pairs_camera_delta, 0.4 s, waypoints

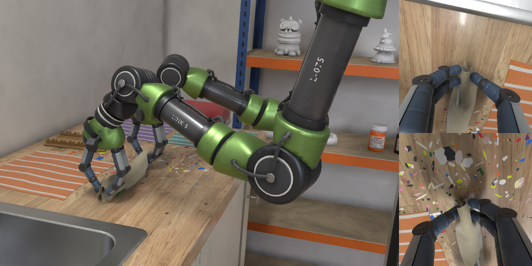R -137 58 1208, -3 96 26, 93 13 -34, 8, tips 0 -13 145, 12 13 147, -12 12 147. L -204 114 998, -3 96 27, -98 -9 20, 14, tips 0 16 146, 12 -15 147, -12 -15 147. Base. Camera 1330, 5 -96 -27

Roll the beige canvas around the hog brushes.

R: position x=+0 y=-2 z=+0 rotation rx=+0.0 ry=-0.2 rz=+0.7 grip=-8 thumb thumb_x=+0 thumb_y=+12 thumb_z=-5 index index_x=+0 index_y=-10 index_z=-4 middle middle_x=+0 middle_y=-10 middle_z=-4 | L: position x=+0 y=-2 z=-1 rotation rx=+0.1 ry=+0.3 rz=+0.8 grip=-14 thumb thumb_x=+0 thumb_y=-9 thumb_z=+0 index index_x=+0 index_y=+9 index_z=+0 middle middle_x=+0 middle_y=+9 middle_z=+0 | base forward=+0 left=+0 turn_left=+0.0
